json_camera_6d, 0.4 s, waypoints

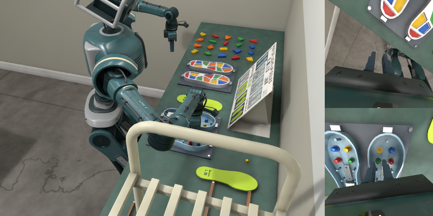R 140 107 1341, 3 76 65, -6 65 -76, 20. L 56 -346 1755, 3 76 65, 5 65 -76, 20. Base. Camera 1850, -2 -76 -65
{"right": {"position": [0.140, 0.107, 1.341], "rotation": [0.998, 0.015, -0.063, -0.057, 0.649, -0.758], "gripper": 0.020}, "left": {"position": [0.056, -0.346, 1.755], "rotation": [0.998, -0.056, 0.018, 0.050, 0.647, -0.761], "gripper": 0.020}, "base": [0.000, 0.000, 0.000]}

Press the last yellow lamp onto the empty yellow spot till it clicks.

{"right": {"position": [0.269, 0.148, 1.273], "rotation": [0.998, 0.021, -0.057, -0.057, 0.647, -0.761], "gripper": 0.026}, "left": {"position": [0.056, -0.346, 1.756], "rotation": [0.998, -0.056, 0.018, 0.050, 0.647, -0.761], "gripper": 0.020}, "base": [0.000, 0.000, 0.000]}
